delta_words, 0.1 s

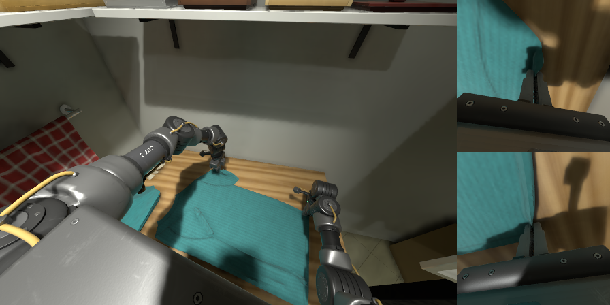R 379 753 312, 0 100 -1, 39 1 92, 4. L -63 741 569, 0 100 2, 39 -2 92, 4. Base. Head 23 46. Camera 775, 0 72 70, 100 0 0

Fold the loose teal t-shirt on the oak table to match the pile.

R left 3 up 12 near 8 tipaway 3 tipright 1 close 4 L left 6 up 29 near 15 tipaway 2 tipright 1 open 1 B500500500 E499500
